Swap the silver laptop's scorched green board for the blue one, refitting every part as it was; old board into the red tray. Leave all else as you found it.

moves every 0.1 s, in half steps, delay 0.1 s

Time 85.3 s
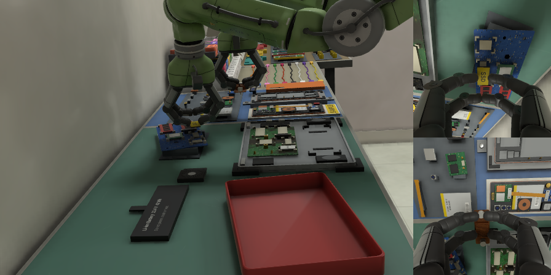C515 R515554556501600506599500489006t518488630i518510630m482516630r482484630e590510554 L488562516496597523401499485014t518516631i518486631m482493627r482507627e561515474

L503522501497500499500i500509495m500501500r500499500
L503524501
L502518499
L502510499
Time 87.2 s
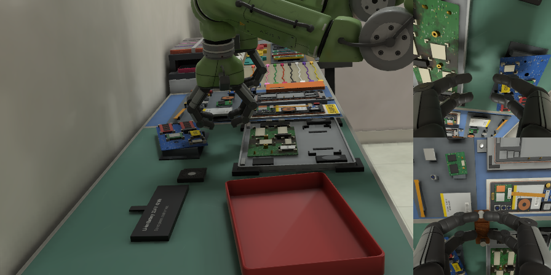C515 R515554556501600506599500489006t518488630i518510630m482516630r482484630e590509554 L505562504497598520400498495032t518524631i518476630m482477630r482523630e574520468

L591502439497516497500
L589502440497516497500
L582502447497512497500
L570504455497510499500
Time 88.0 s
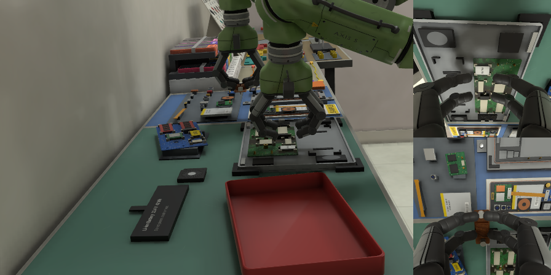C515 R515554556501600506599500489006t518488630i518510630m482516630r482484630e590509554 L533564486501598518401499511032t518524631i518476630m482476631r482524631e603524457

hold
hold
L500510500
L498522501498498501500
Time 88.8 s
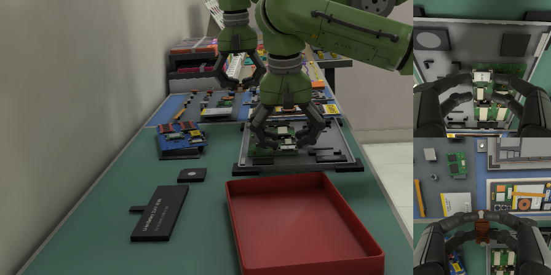C515 R515554556501600506599500489006t518488630i518510630m482516630r482484630e590509554 L532569486501598517401500511032t518524631i518476630m482476631r482524631e604526457

hold
hold
Lt500496499i500503500m500503500r500497500
Lt500494499i500505500m500505500r500495500
Lm500505500r500495500
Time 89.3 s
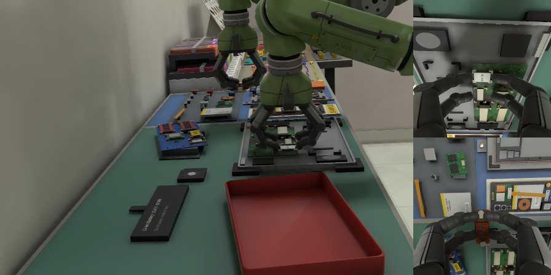C515 R515554556501600506599500489006t518488630i518510630m482516630r482484630e590509554 L532569486501598517401499511029t518522631i518478630m482478631r482523631e604526457

Lt500497500i500505500m500505500r500495500
Lt500498500i500505500m500504500r500495500
Lt500501500i500502499m500502499r500498499
Lt500499498i500505497m500504497r500497497
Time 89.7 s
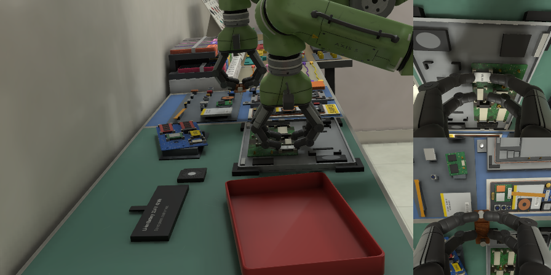C515 R515554556501600506599500489006t518488630i518510630m482516630r482484630e590509554 L532569486501598517401499511022t518519631i518481631m482483631r482517631e604526457

Lm500503498
Rt501514490i499478483m499477485r499524484 Lt500495498i500506498m500505498r500495498
Li500507498m500504499
Lt500494498i500508497m500504499r500495499
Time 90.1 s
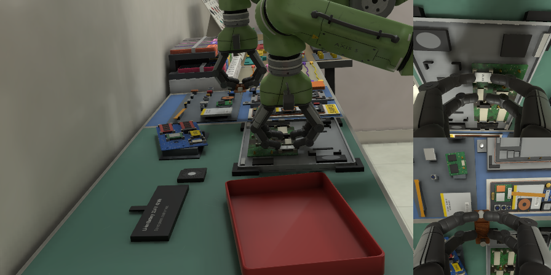C515 R515554556501600506599500489006t519488630i518510630m482516630r482484630e590509554 L532569486501598517401499511022t518520630i518482630m482487628r482513628e604526457

Lt500493497i500510496m500504498r500496499
L502498499m500504499
L502490499r500498500
L499480503500498500500
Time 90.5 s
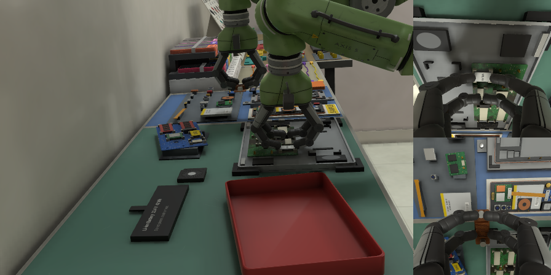C515 R515554556501600506599500489005t520488629i518510630m482516630r482484630e590509554 L532569486501598517401499511022t518519631i518482631m482492627r482509627e604526457

L486470508500494500500t500494498i500509497m500499501r500501501
L469468513500490500500t500496498i500507498m500497502r500503502
L445478524500488500500i500506498m500495502r500504502
L423488533502486499500t500497499i500505498r500504502
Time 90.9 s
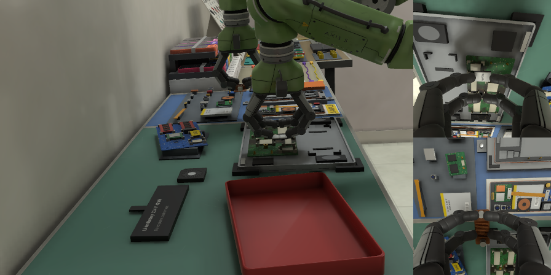C515 R515554556501600506599500489005t520488629i518510630m482516630r482484630e590509554 L527563488500598517400500505021t518519631i518482632m482491628r482510628e600524458

L411496536500486500500t500498499i500504498m500496501r500503501
L408498540501486502500r500503501
L408496540501484502500m500498501
L410496539501484502500r500501500
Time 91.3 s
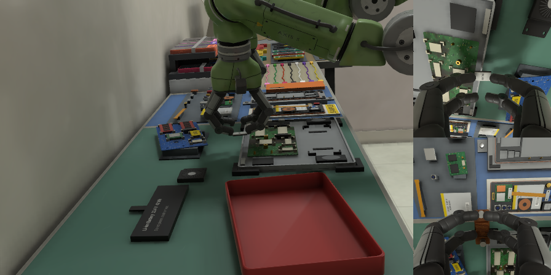C515 R515554556501600506599500489005t520488629i518510630m482516630r482484630e590510554 L508563496500598518400500495021t518519631i518482631m482487629r482514630e582522464

L419496535502488504500t500496498i500506497m500502499r500498499
L434498529502490504500t500495497i500508496m500504498r500496498
L454498520501492502500t500494497i500509496m500505498r500495498
L474498511501494502500r500496498
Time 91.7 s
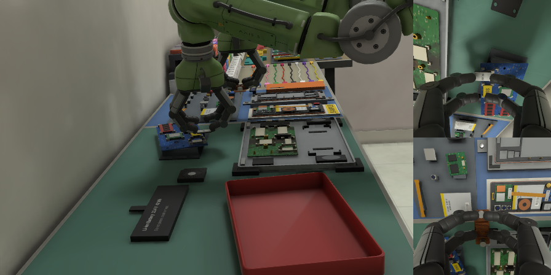C515 R515554556501600506599500489005t520488629i518510630m482516630r482484630e590510554 L491563503498598518401500486022t518519631i518482631m482489628r482512629e566517469

L491498504r500498499
Lt500495497i500508496m500499500r500501500
Lt500496498i500506497m500498501r500502501
Lt500497498i500505497m500497501r500503501
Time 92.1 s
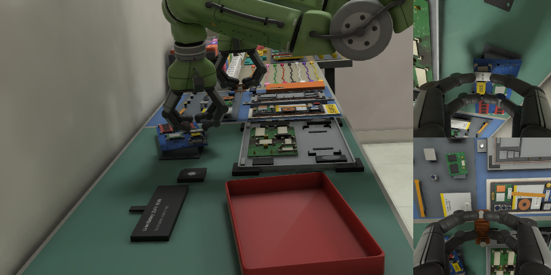C515 R515554556501600506599500489005t520488629i518510630m482516630r482484630e590510554 L489562504497598518401500484021t518519631i518482631m482491628r482510628e563516470

L502502499t500498499i500504498m500497502r500504502
L502510499501498502500m500497502
L501518497503498501500m500498501
L501520497503498501500t500497498r500499500
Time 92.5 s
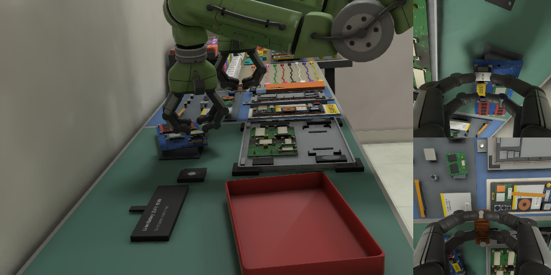C515 R515554556501600506599500489005t520488629i518510630m482516630r482484630e590509554 L489564504496598518401499484022t518520631i518482631m482487630r482513629e563516470

L502516499t500496498i500505498m500501499
L502508499t500495498i500507497m500503498r500497499
Lt500494497i500508496m500504498r500497498
Li500509496r500497498
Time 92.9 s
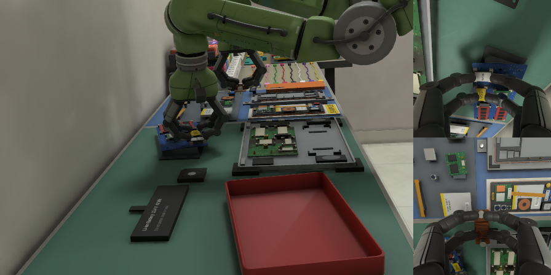C515 R515554556501600506599500489005t520488629i518510630m482516630r482484630e590509554 L489567504496598519401499483022t518519631i518482631m482488629r482512629e564517470

hold
Lt500496498i500506497r500499500
Lt500499499i500502499m500499500r500501500
Lt500501500i500499500r500502501
L502498499t500502500m500498500r500503500
L502494499t500503500i500497500m500497500r500503500
L502486499498502501500t500503500i500496500m500494501r500505501
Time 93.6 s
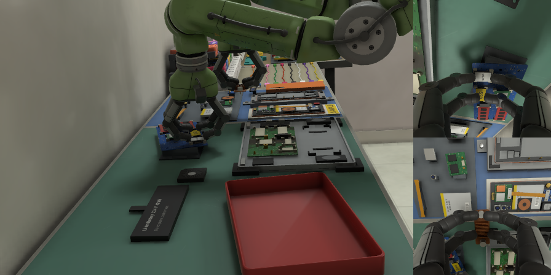C515 R515554556501600506599500489005t520488629i518510630m482516630r482484630e590510554 L489567504496598519401499483023t518521631i518481631m482489628r482512628e564518470

L509480501496504500500t500504500i500494500m500489502r500510502
Rt498514491i501478484m501477484 L533478501491508499500t500502500i500496500m500490502r500510502
L562482502487512499500m500492502
L588490501484514498500r500504501
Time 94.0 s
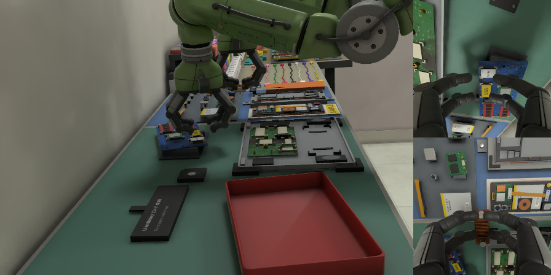C515 R515554556501600506599500489006t519488630i518510630m482516630r482484630e590509554 L493563504497599514401498487033t518524631i518476631m482479630r482521630e566517470

L607496502482518499500
L616500502480520498500
L616500502478518499500
L606502502481516497500
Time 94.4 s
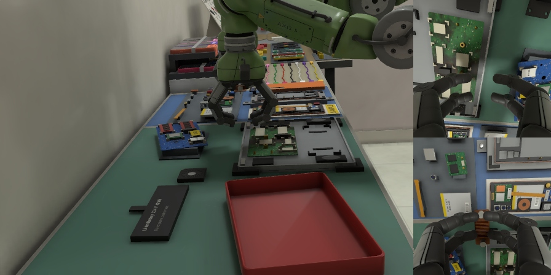C515 R515554556501600506599500489006t517488630i518510630m482516630r482484630e590509554 L516562504497600501400497500033t518524631i518476631m482476631r482523630e581521469

L590506502483514496500
L562510502488512497500
L533512501490508498500
hold
